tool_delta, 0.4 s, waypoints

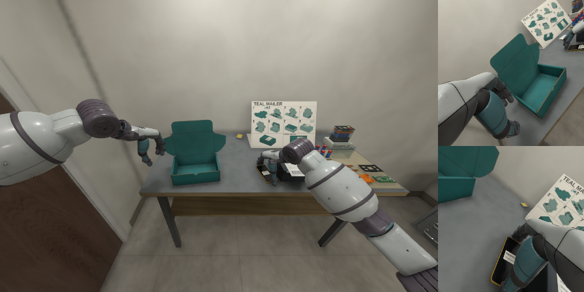R 247 544 554, 0 100 2, -23 -2 97, 119, tips 21 -18 150, 30 132 152, 6 135 152. L -269 383 481, 2 100 2, -30 2 -95, 50, tips 21 -23 153, 30 -93 155, 6 -93 155. Base. Head 0 34. Camera 560, 0 56 83, 100 0 0

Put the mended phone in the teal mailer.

R500498502501500500500t501504502i500499501m500491502 L500499500500500500499t500501500i500500500m500500500 B500500500 E499500
